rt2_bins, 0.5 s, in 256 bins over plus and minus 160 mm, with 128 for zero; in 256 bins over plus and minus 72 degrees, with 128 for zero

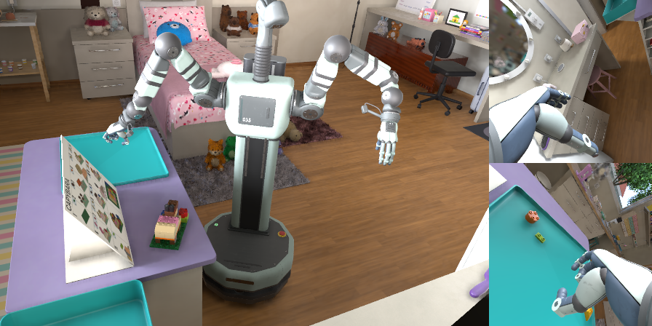R 225 -559 886, -17 -2 -99, 3 -100 2, 25, tips 14 13 91, 14 65 91, 6 36 62, -8 34 55. L 324 459 1041, 0 0 -100, -100 0 0, 81, tips 13 10 103, 18 -89 104, 3 -90 105, -11 -90 102. Base. Camera 1516 100 1688, -84 -8 -53, -14 99 6

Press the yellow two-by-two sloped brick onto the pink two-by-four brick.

0 22 90 121 129 133 89 175 128 128 128 128 128 128 128 128 128 128 128 128 128 128 128 128 128 128 0 128 128 128 128 128 128 128 128 128 128 128 128 128 128 128
